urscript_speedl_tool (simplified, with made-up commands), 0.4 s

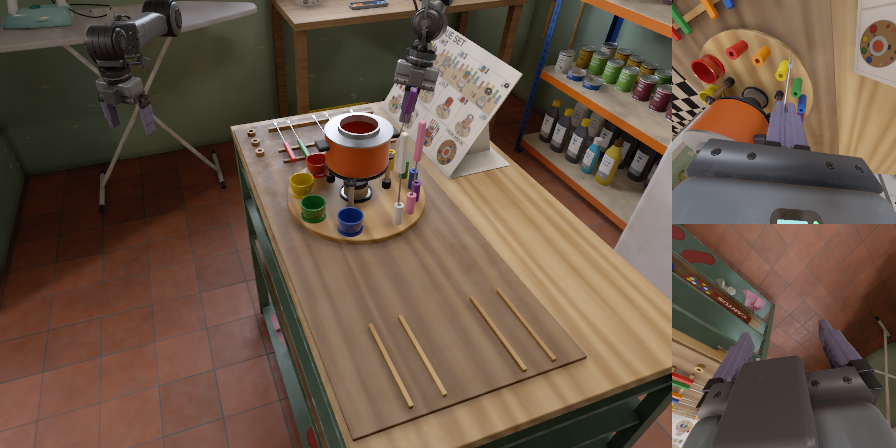R -512 612 1084, 0 100 0, -95 0 30, 94. L 167 561 1037, -19 95 -26, 97 15 -18, 2. Base. Camera 735, 0 65 76, 100 0 0

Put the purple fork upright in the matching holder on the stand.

right: speedl(in_tool([0.000, 0.000, 0.000, 0.00, 0.00, 0.00]), a=5)
right: rq_move(0)
left: speedl(in_tool([-0.220, 0.076, -0.001, 0.00, -0.87, 0.51]), a=5)
left: rq_move(254)
set_base([0.000, 0.000, 0.000])
